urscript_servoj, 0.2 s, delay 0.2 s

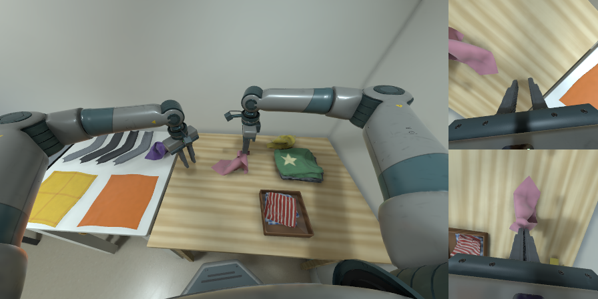R joints 90 35 -96 103 88 -83 -13, 600 -160 144, 0 0 -100, 99 -16 0, 3. L joints 86 31 -95 105 -94 81 -67, 574 100 122, -1 -6 -100, -62 78 -4, 27. Torso joints 735. Base. Camera 136 -9 660, 68 -8 -73, -11 -99 0
servoj([1.5650, 0.6104, -1.6823, 1.7968, 1.5364, -1.4549, -0.2186]) # right
rq_move(250) # right
servoj([1.4973, 0.5357, -1.6521, 1.8376, -1.6408, 1.4178, -1.1645]) # left
rq_move(201) # left
set_torso([0.735])
set_base([0.000, 0.000, 0.0000])

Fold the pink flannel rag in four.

servoj([1.5643, 0.6090, -1.6821, 1.7950, 1.5364, -1.4546, -0.2199]) # right
rq_move(249) # right
servoj([1.4992, 0.5101, -1.6531, 1.8138, -1.6400, 1.4254, -1.1537]) # left
set_base([0.000, 0.000, 0.0007])
